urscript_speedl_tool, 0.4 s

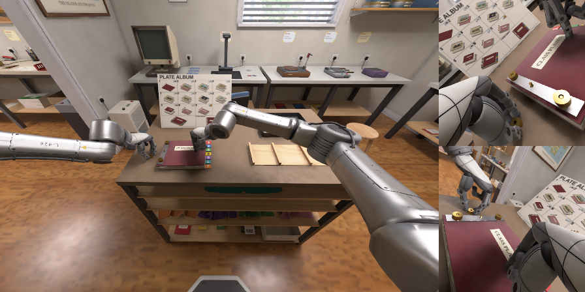R -107 473 497, -18 98 0, -63 -12 76, 0, tips 22 48 87, 18 54 135, 7 47 80, -11 44 72. L -331 499 493, 0 100 0, -35 0 -94, 13, tips 16 -34 134, 26 -64 136, 7 -62 136, -11 -44 67. Base. Head 0 42. Camera 516, 0 67 74, 100 0 0

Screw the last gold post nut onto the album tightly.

speedl(in_tool([0.000, 0.000, 0.000, 0.00, 0.00, 0.00]), a=5) # right
rq_move(255) # right
set_thumb([0.000, 0.000, 0.000]) # right
set_index([0.000, 0.000, 0.000]) # right
set_middle([0.000, 0.000, 0.000]) # right
set_ring([0.000, 0.000, 0.000]) # right
speedl(in_tool([0.001, 0.000, -0.023, 0.00, 0.00, -0.03]), a=5) # left
rq_move(255) # left
set_thumb([0.001, -0.005, -0.002]) # left
set_index([0.000, 0.000, 0.000]) # left
set_middle([0.000, 0.000, 0.000]) # left
set_ring([0.000, -0.003, -0.009]) # left
set_base([0.000, 0.000, 0.000])
set_head([0.00, 0.00])
